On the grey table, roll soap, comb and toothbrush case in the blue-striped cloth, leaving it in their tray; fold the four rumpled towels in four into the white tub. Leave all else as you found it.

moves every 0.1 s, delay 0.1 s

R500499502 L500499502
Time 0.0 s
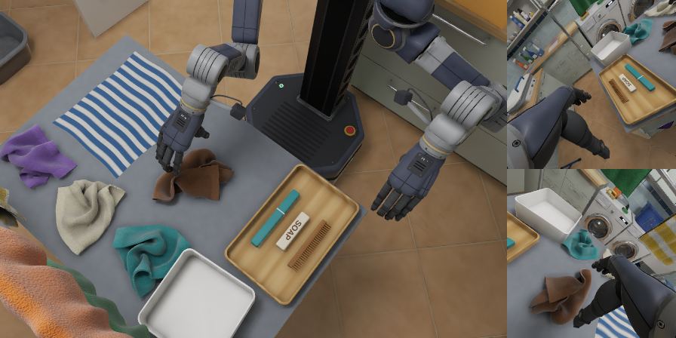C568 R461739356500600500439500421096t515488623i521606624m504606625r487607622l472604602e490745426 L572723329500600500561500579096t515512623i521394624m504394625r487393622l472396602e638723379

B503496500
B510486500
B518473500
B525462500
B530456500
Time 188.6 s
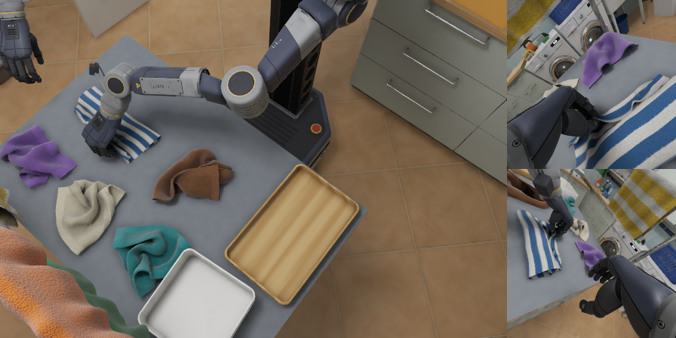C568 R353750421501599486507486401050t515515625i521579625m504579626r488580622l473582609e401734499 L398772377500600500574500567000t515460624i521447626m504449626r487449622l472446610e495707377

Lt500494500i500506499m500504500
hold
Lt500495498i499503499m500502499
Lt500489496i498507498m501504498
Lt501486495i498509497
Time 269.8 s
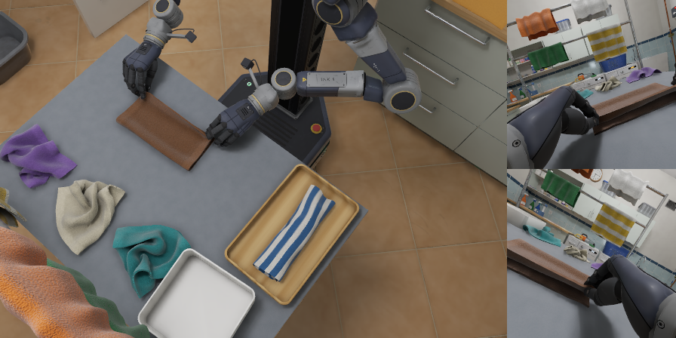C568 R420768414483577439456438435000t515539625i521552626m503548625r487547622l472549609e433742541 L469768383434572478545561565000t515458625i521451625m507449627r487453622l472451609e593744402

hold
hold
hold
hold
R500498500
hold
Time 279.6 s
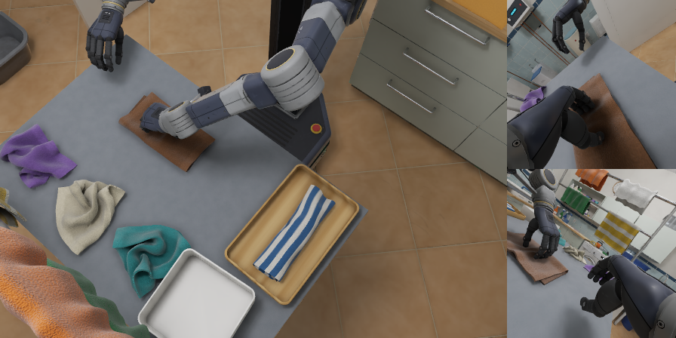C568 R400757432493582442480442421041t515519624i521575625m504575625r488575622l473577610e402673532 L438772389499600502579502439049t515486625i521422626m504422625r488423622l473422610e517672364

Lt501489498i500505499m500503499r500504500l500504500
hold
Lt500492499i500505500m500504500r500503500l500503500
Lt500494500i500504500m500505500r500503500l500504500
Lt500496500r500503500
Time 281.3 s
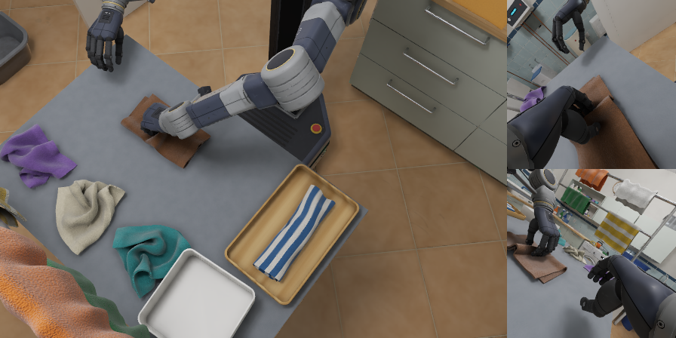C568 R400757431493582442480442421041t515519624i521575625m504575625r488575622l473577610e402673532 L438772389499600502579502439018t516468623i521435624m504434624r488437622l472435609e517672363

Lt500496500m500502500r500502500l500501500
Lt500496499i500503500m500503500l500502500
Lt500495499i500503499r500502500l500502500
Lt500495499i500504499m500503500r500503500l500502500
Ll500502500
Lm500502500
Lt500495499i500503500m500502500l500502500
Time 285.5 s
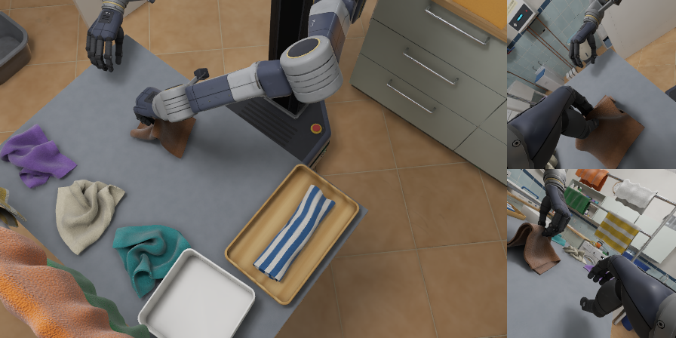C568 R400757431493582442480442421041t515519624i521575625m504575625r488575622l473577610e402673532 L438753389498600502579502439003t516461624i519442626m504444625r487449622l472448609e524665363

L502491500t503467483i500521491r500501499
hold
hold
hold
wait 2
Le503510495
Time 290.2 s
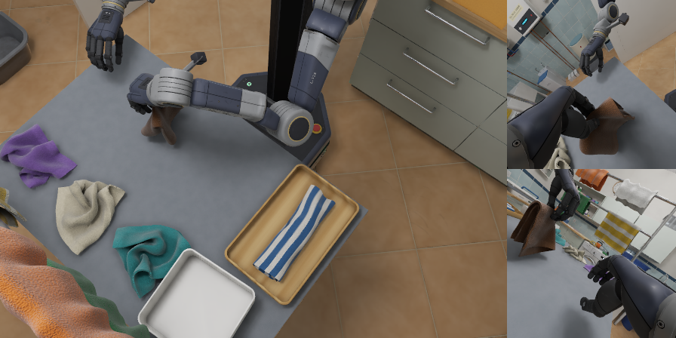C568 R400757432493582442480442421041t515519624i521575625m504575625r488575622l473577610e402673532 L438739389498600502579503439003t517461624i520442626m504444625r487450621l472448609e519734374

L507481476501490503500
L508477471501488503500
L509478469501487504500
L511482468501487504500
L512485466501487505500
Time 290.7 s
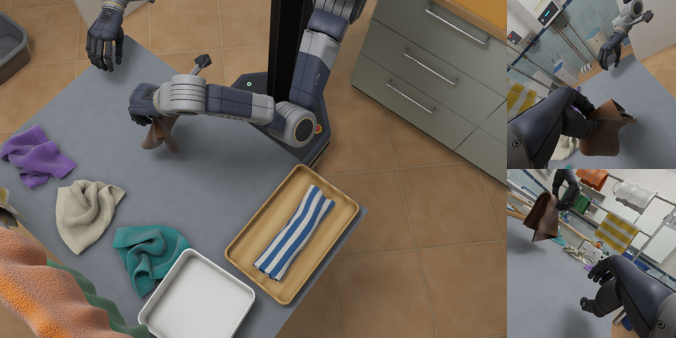C568 R400757431493582442480442421041t515519624i521575625m504575625r488575622l473577610e402673532 L441729376492600504589509456003t516461624i521442626m504444625r487450621l472448609e522732371

L513488465501487506500
L514491465500487506500m501511495
L515493465500486506500
L515494465500486506500e510507502
L515495465500487506500e507508503
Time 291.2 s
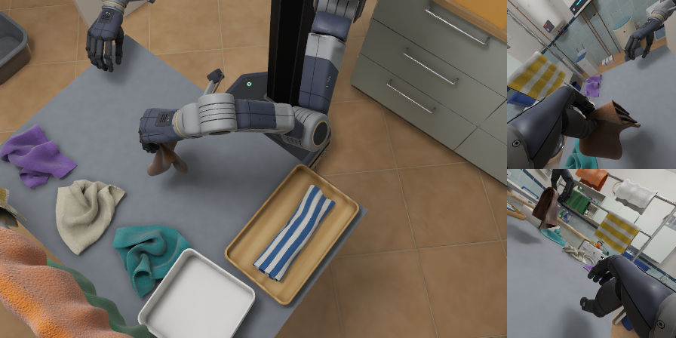C568 R400757431493582442480442421041t515519624i521575625m504575625r488575622l473577610e402673532 L447723357481598502596519479003t515461624i521442626m505443626r487450621l472448609e530733369

L514497465500487506500m500512494e508506502
L515497464500486506500
L515496465500487506500
L515496465500487506500
L515496465499487506500
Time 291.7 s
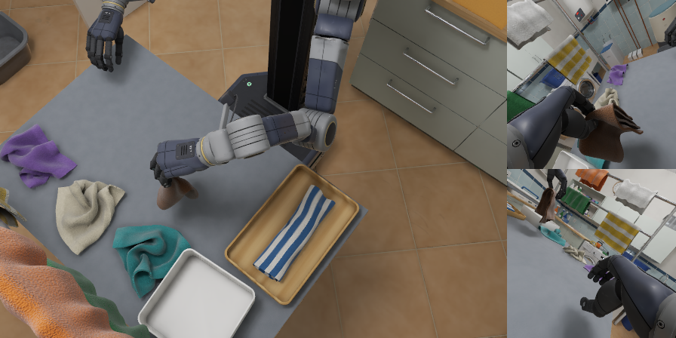C568 R400757431493582442480442421041t515519624i521575625m504575625r488575622l473577610e402673532 L455721337470595496595530504003t514461623i521442626m505443626r487450621l472448609e535736370

L514496465499486506500
L513497466499486506500
L512498465499487506500
L511499465498487507500
L510499465497487507500
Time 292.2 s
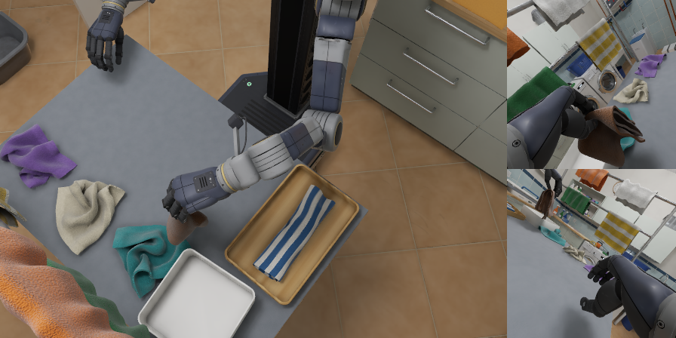C568 R401757431493582442480442421041t515519624i521575625m504575625r488575622l473577610e402673532 L461720317462592487588540526003t513460623i521442626m505442627r487449622l472448609e539737370

L509500466497487506500
L508500466497487506500
L507502467496487507500r501502500
L505503467496487507500
L504503467496487506500
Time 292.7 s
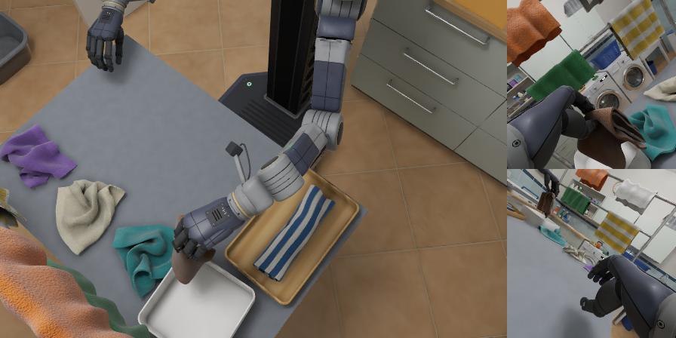C568 R401757431493582442480442421041t515519624i521575625m504575625r488575622l473577610e402673532 L465720297456585472573552544003t512460623i521442626m505441627r487449622l472448609e540739371

L504502467495487506500
L503503467494487506500l500501500
L503503468495488506500t508469484
L503502473496490506500i499521491
L502501479496492504500
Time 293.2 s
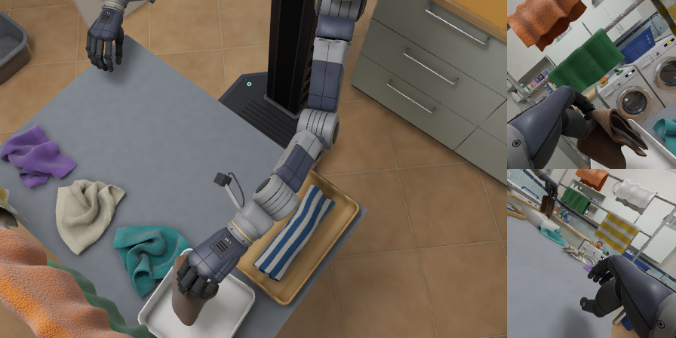C568 R401757431493582442480442421041t515519624i521575625m504575625r488575622l473577610e402673532 L467722278456578455555563554003t511459623i521442626m505441627r487448623l472449609e537739371

L502500489498495502500
L501499497499498501500m500515493
hold
hold
hold
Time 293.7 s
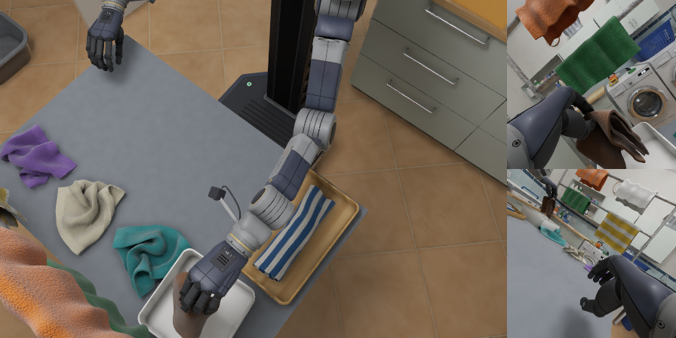C568 R401757431493582442480442421041t515519624i521575625m504575625r488575622l473577610e402673532 L468722271456574449549567556003t509459623i517443626m504441627r487448623l472449609e536738371

hold
hold
L500499502
hold
hold
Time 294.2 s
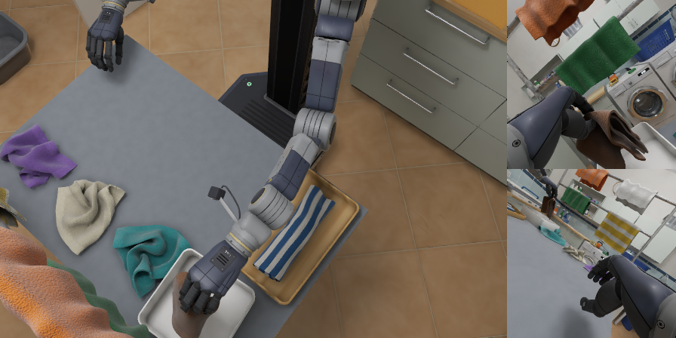C568 R401757431493582442480442421041t515519624i521575625m504575625r488575622l473577610e402673532 L467722272456574449549567556003t509459623i517443626m504441627r487448623l472449609e536738371

hold
hold
hold
hold
hold
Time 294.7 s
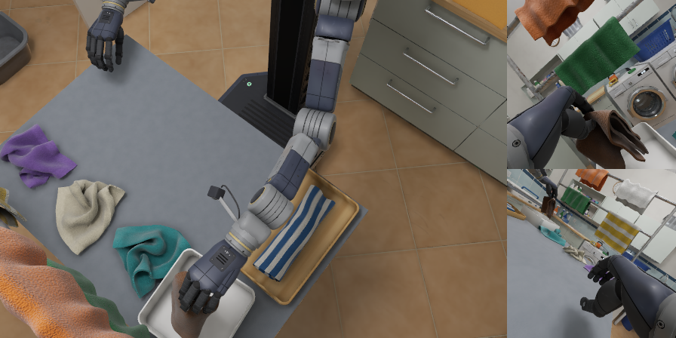C568 R401757431493582442480442421041t515519624i521575625m504575625r488575622l473577610e402673532 L467722272456574449549567556003t509459623i517443626m504441627r487448623l472449609e536738372

hold
hold
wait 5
L497506494500498501500
L492513487499496501500
L488518483499495501500
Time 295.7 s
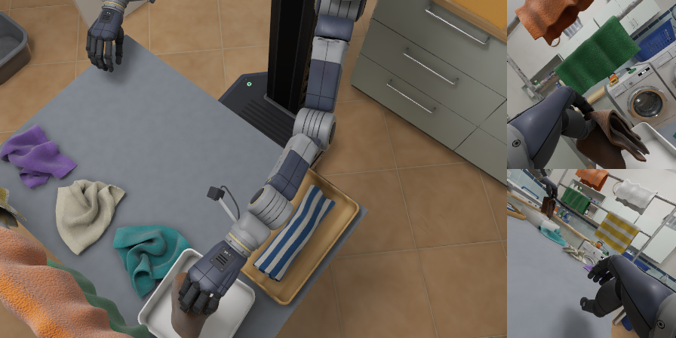C568 R401757431493582442480442421041t515519624i521575625m504575625r488575622l473577610e402673532 L467723271456574449548567557003t509459622i517443626m504441627r487448623l472449609e535738371

L487520482499494501500
L487520483498494501500
R501499501 L490521486498495501500
L495521491499496501500
L498520496
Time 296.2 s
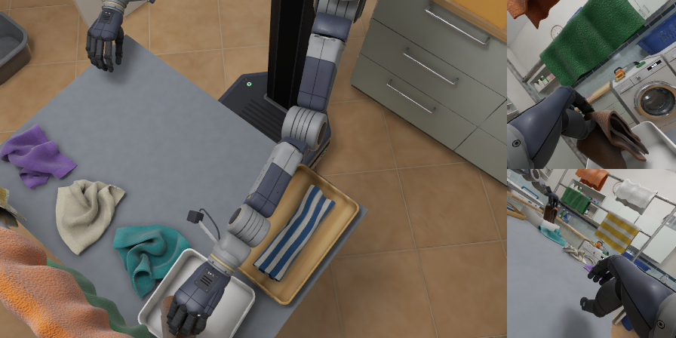C568 R400757431493582442480442421041t515519624i521575625m504575625r488575622l473577610e402673532 L460735261460572444541569559003t508459622i517443626m504441627r487448623l472449609e529735370

L501521501
L504521505
L507518508501500499500
L508514511502500499500
L508511513502500499500
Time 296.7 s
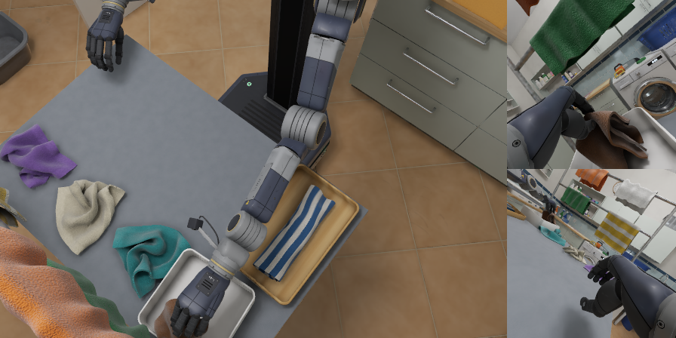C568 R401757431493582442480442421041t515519624i521575625m504575625r488575622l473577610e402673532 L460746261461573443540569560003t508459622i517443626m504440627r487448623l472449609e529738373

L509511514503500498500e497514513
L510510513504500497500e493512514
L510509513504500497500e493510513
L510508513504499497500
L509507513505499497500
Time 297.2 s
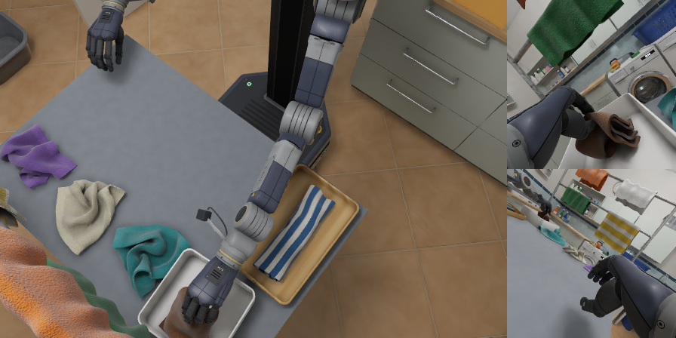C568 R400757431493582442480442421041t515519624i521575625m504575625r488575622l473577610e402673532 L465752268464577447543564564003t508460623i517443626m504441627r487448623l472449609e528745380

L508506512506500496500
L509506512506500496500
L508505512506500496500
L507504511506500496500
L505502506t511468484
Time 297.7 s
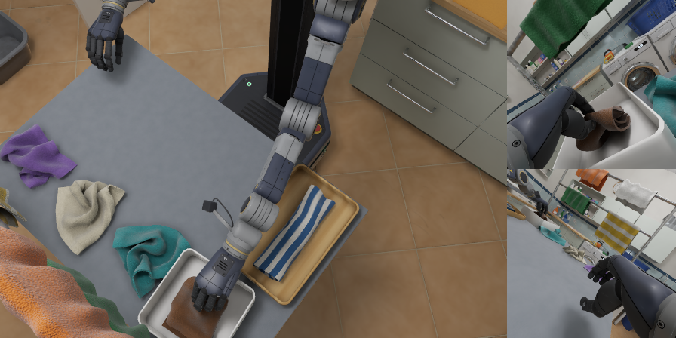C568 R401757431493582442480442421041t515519624i521575625m504575625r488575622l473577610e402673532 L470756275470584456547554570003t508460623i517444625m504441627r487448623l472449609e528749384

hold
L501500501501500500500
Li502520491
hold
Lm500515493
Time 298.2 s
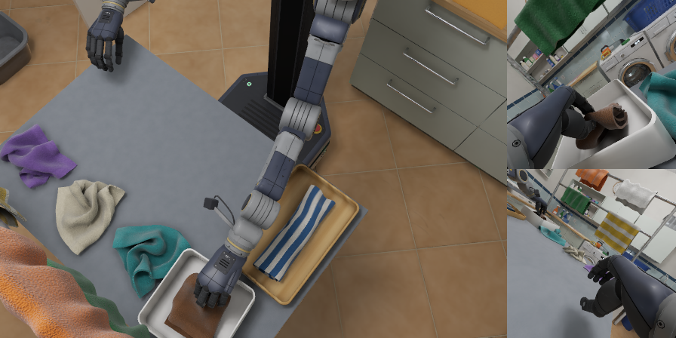C568 R401757431493582442480442421041t515519624i521575625m504575625r488575622l473577610e402673532 L471757277472587459548550572003t510460623i521444626m505441627r487448623l472449609e528749384

Lt507467483i492517492r500502499
L501499500
Li495518492m501515493
Lt511467484i502519492
hold
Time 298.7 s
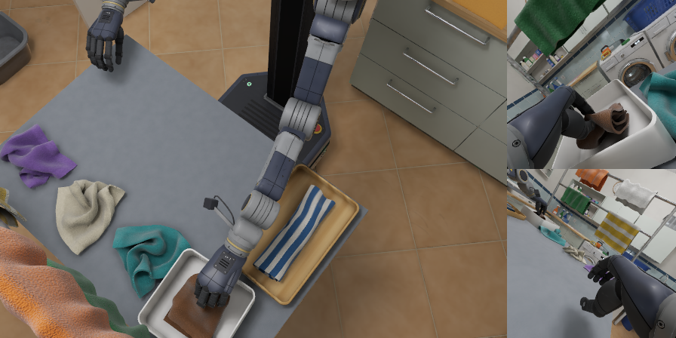C568 R401757431493582442480442421041t515519624i521575625m504575625r488575622l473577610e402673532 L471757277472587459548550572002t507461623i517445625m503441628r487450622l472449609e528749384

hold
Lt508466483i492515493r500502500l500501500
hold
Li495516492
Li501517492m501516492
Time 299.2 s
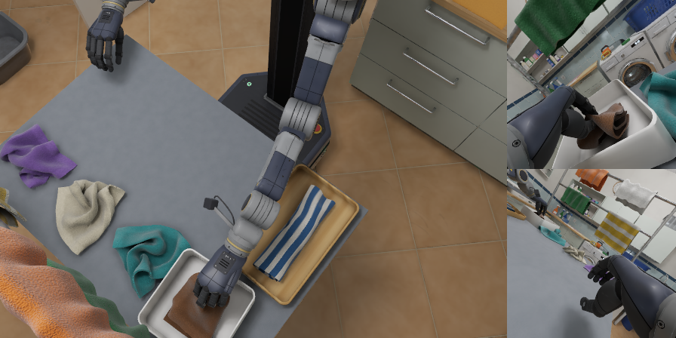C568 R401757431493582442480442421041t515519624i521575625m504575625r488575622l473577610e402673532 L471757277472587459548550572001t506460623i518447625m504441628r487451623l472450609e528749384

hold
hold
hold
hold
L500500500t510467484i495515493m500516493r501500499l500499500
L499500498t509479491i496507496m499508495r500494500l499494501
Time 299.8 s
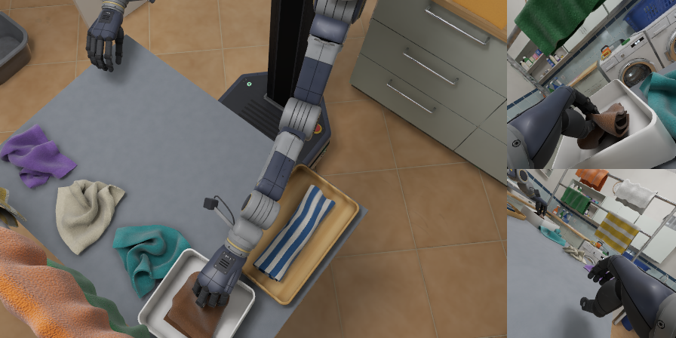C568 R401757431493582442480442421041t515519624i521575625m504575625r488575622l473577610e402673532 L471757277472587459548550572001t508461623i524448625m505441628r487451622l472450609e528749384

L499500498t507502499i498492499m499496497r499483501l498484501
L499500498t507516501i500482500m499489498r500482500l500478500
L499501498t508519502i499482501m500489499
L499499498t504516501i498486501r501491499l501492499
L499492499t501506500i499496500l501497499
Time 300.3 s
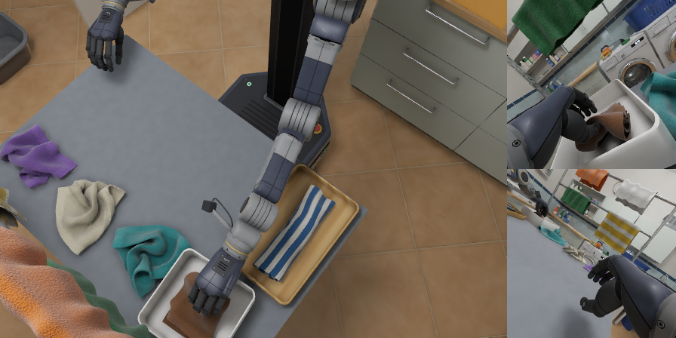C568 R401757431493582442480442421041t515519624i521575625m504575625r488575622l473577610e402673532 L470758276472587459548550572026t515473624i522432625m504431626r487433622l472429610e528748383

L500484501t499500500m500500499
L502478502i500502500m500501500
L502475502
L502473501t500499500e501492491
L501474501e504492490
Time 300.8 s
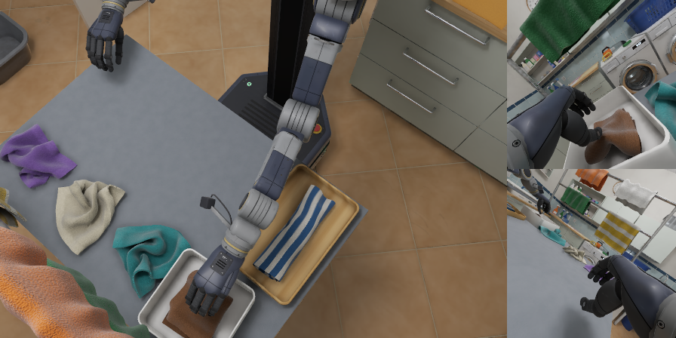C568 R401757432493582442480442421041t515519624i521575625m504575625r488575622l473577610e402673532 L470749276472587459548550572034t515478624i521429625m504429625r488428622l473426609e526746381

L502476501e504492490
L502480501e502493492
L501488501
hold
hold
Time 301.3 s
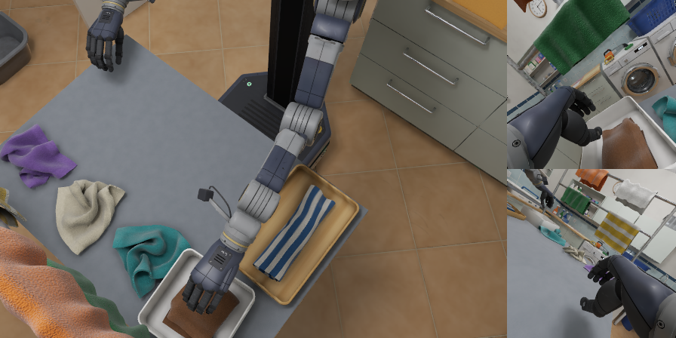C568 R401757431493582442480442421041t515519624i521575625m504575625r488575622l473577610e402673532 L470738276472587459548550572034t515478624i521429625m504429626r488428622l473426609e528743377

hold
Lt513518500i500487501m500490500r500488501l503498501
Lt512521502i500485501m500485503r501486501l503488498
Lt511526499i500487500m500485502r501485501l502487498
Lt511524495i500492500m500485501r500485499l500487498
Lt512524491i500495500m500486499r499485499l499492499
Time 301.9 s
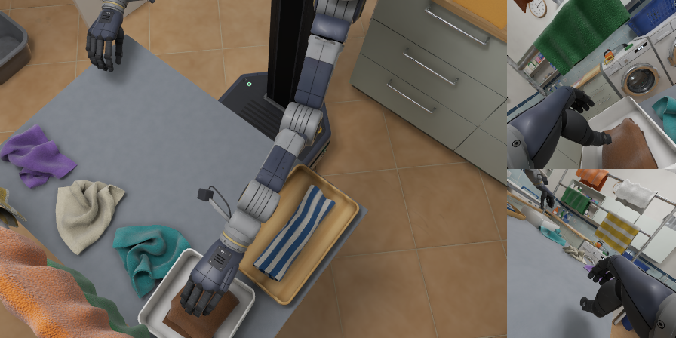C568 R401757431493582442480442421041t515519624i521575625m504575625r488575622l473577610e402673532 L470738276472587459548550572069t527499626i521415626m504415628r488414623l475416608e528743377

Lt512519491i500496500m500487498r499488499l499494499
Lt511511493i500496501m500488498r500492499l499494498
Lt511505495i500497500r500494500l499494498
Lt511501496i500496500r500495500l499495498
Lt512500496i500494499l499497499
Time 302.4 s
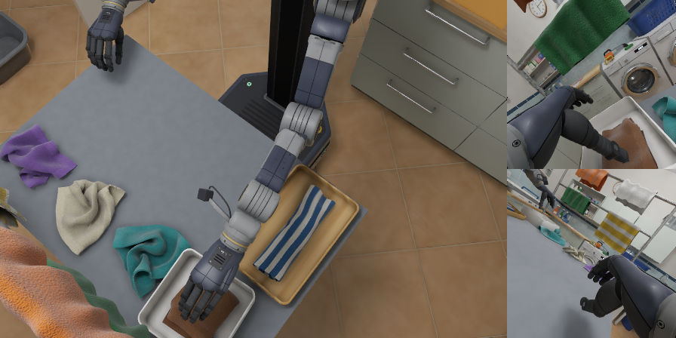C568 R401757431493582442480442421041t515519624i521575625m504575625r488575622l473577610e402673532 L470739276472587459548550572096t546525615i521407627m504395626r488396622l474404606e528743377

Lt511499496i500496499l499497499
Lt509499497i500496500
Lt510499496l500498499
Lt509499496i500497500l500497499
Lt512498494i500494499
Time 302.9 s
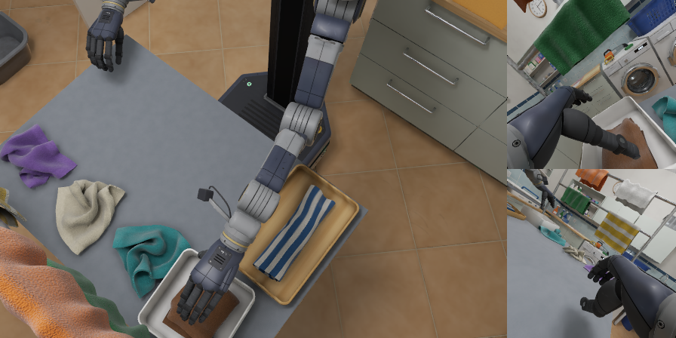C568 R401757431493582442480442421041t515519624i521575625m504575625r488575622l473577610e402673532 L470739276472587459548550572096t563525609i521400626m504394626r488393622l472399604e528743377

Lt512499493l499498499
Lt511498494
Lt511498492i500500501
Lt512499490i500502501
Lt511500490i500500501
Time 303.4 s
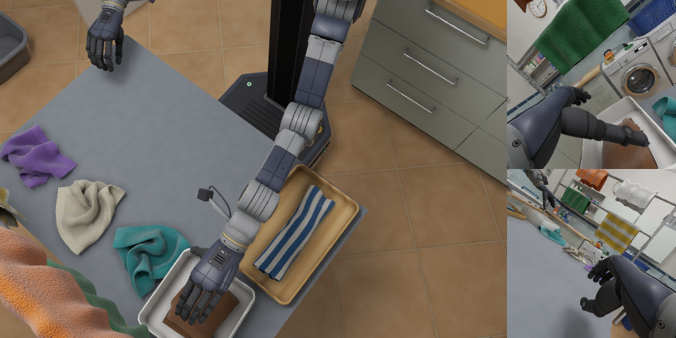C568 R401757431493582442480442421041t515519624i521575625m504575625r488575622l473577610e402673532 L470739276472587459548550572096t581518600i521394624m504394626r488393622l472396602e528743377

Lt505491501
Lt509478497
Lt509472497i500500501
Lt504463500i500502501
Lt499470502i500500501
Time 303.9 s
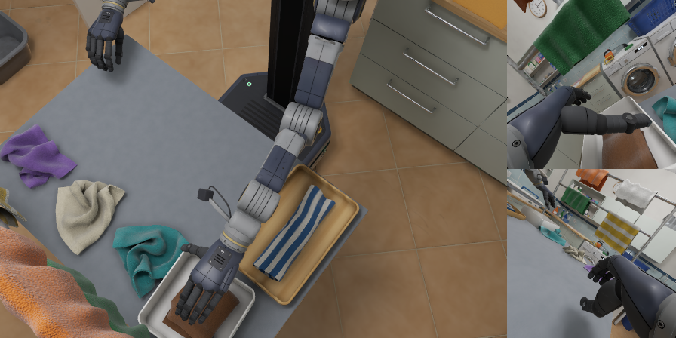C568 R401757431493582442480442421041t515519624i521575625m504575625r488575622l473577610e402673532 L470739276472587459548550572089t597498592i521394624m504394626r488393622l472396602e528743377

Lt496471502i500499500
Lt495477499
Lt497483497
Lt502488492
Lt505491489
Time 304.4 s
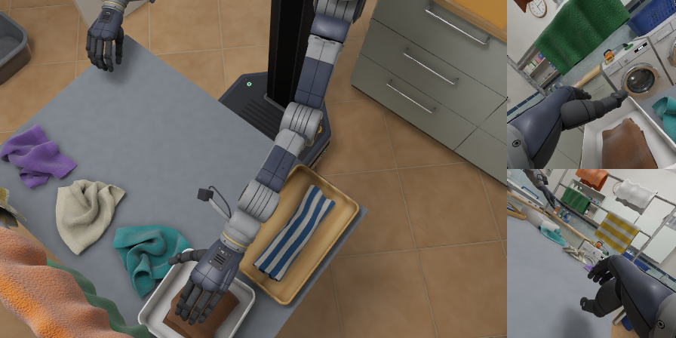C568 R401757431493582442480442421041t515519624i521575625m504575625r488575622l473577610e402673532 L470739276472587459548550572046t594456592i521394624m504394626r488393622l471396602e528743377

Lt505493489l501499500
Lt504495491
Lt503496493
L500500500t502497494
L496505497502501498500t502497495l501500500e500493493
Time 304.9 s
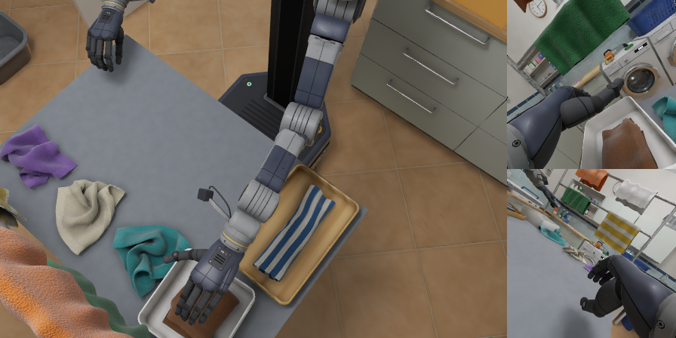C568 R401757431493582442480442421041t515519624i521575625m504575625r488575622l473577610e402673532 L470739276472587459548550572035t601445577i521395624m504394626r488393622l471396602e528743377

L491510493505501496500t501498496e499486487
L489513491507500495500e497482486
L488513491507500495500t501500499e493479487
L488513492506500496500e491479488
L489513492506500496500
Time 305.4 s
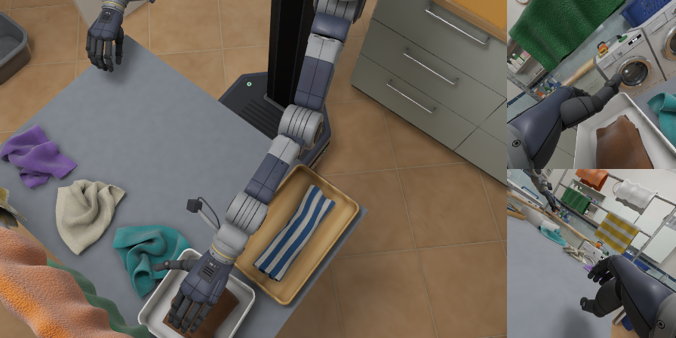C568 R401757431493582442480442421041t515519624i521575625m504575625r488575622l473577610e402673532 L465744272478592467551539576033t603442571i521395624m504394626r488393622l471396602e526735371

L489513492506500496500t501501500
L490511493506500496500t502502499
L495506497t502503499
Lt502503499
Lt502503499
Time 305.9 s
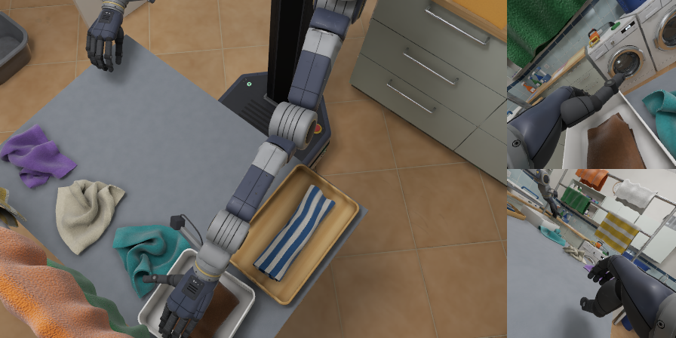C568 R400757431493582442480442421041t515519624i521575625m504575625r488575622l473577610e402673532 L460751268484596477554528580035t605444570i521395624m504394626r488393622l471396602e521724366

hold
L501500500
L501500500
L505502498501500501500e505496496
L512508494502500502500e510495494
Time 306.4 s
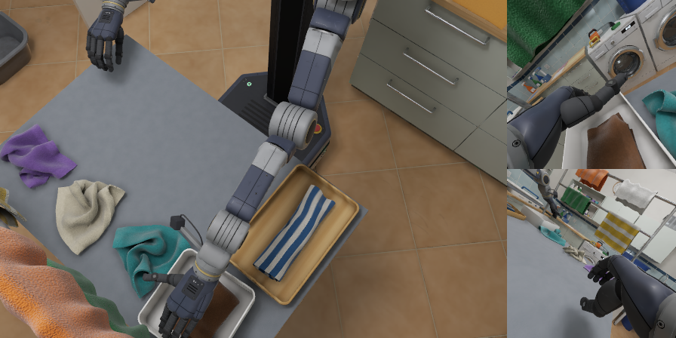C568 R401757431493582442480442421041t515519624i521575625m504575625r488575622l473577610e402673532 L460751268484596477554528580038t607447569i521395624m504394626r488393622l471396602e521724366

L517513490502500503500l501499500e510494494
L516516490502500504500
L512517492l501500500
L507519497501500502500
L503519500
